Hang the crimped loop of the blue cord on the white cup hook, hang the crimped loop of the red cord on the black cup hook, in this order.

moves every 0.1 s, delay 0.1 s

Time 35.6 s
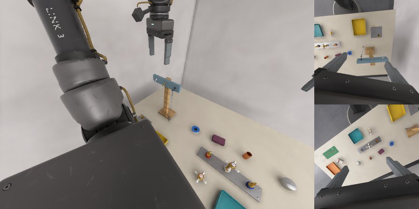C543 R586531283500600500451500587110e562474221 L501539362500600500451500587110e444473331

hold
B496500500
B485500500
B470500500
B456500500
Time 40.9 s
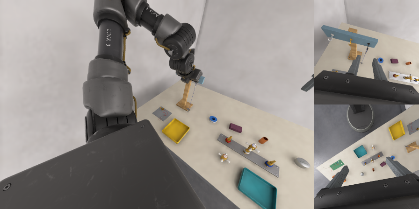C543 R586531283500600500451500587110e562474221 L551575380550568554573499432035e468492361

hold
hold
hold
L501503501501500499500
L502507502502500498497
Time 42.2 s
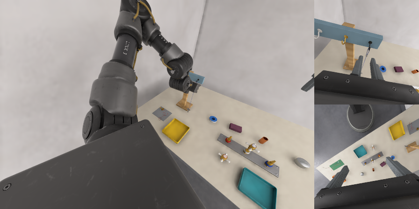C543 R586531283500600500451500587110e562474221 L557590387558551563574500432022e480507371

L508507509
L507504507
L505501504
L502500501500500500497
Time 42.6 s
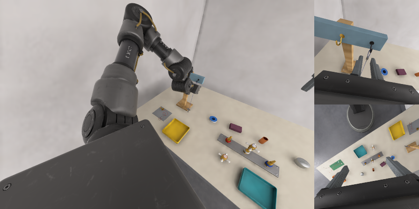C543 R586531283500600500451500587110e562474221 L561594391559550564574500432022e480512373

hold
hold
L500500500500500500480
hold
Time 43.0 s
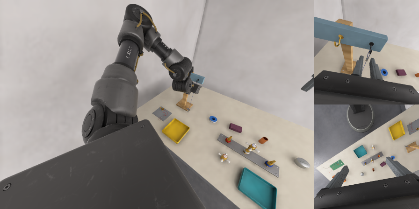C543 R586531283500600500451500587110e562474221 L561594392559550564574500432019e480512374

hold
hold
hold
L499498499498500502500
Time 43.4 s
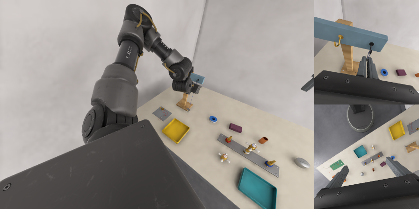C543 R586531283500600500451500587110e562474221 L562594392559550564574500432005e480513374

L499496498496500504500
L498493498493500507500
L497491497491500509500
L496491496489500511500
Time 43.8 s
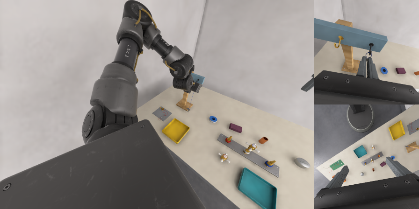C543 R586531283500600500451500587110e562474221 L561593391556556561574500432005e480509372

L495491494487500511500e494484491
L495491494487500511500e495486492
L494491494488500511500e496487492
L494490494490500510500
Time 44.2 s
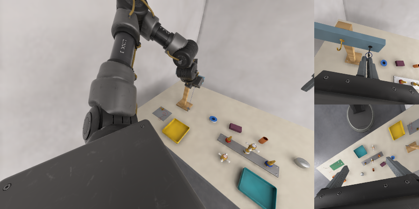C543 R586531283500600500451500587110e562474221 L559589390547572551573499432005e477503369

L495489493492500508500
L494488492
L491488491
L484491496
